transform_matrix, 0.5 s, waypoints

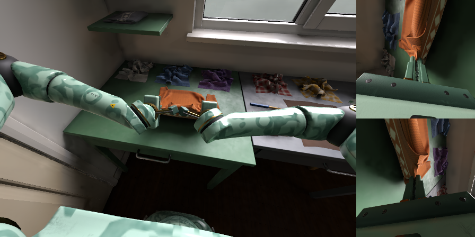R 532 -52 871, 76 0 -65, 65 1 76, 3. L 532 142 873, 76 -1 -64, -64 1 -76, 4. Base. Head 8 52. Camera 182 10 1269, 61 8 -79, 14 -99 0
right matrix: -0.004 0.646 0.763 0.532 1.000 0.008 -0.002 -0.052 -0.008 0.763 -0.646 0.871; gripper: 0.003
left matrix: -0.009 -0.645 0.764 0.532 -1.000 0.007 -0.006 0.142 -0.001 -0.764 -0.645 0.873; gripper: 0.004
base: 0.000 0.000 0.000
head: 0.138 0.909

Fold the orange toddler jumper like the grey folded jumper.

right matrix: -0.025 0.662 0.749 0.499 1.000 0.030 0.008 -0.053 -0.017 0.749 -0.662 0.836; gripper: 0.006
left matrix: -0.025 -0.664 0.747 0.499 -1.000 0.030 -0.007 0.142 -0.017 -0.747 -0.665 0.838; gripper: 0.006
head: 0.139 0.907
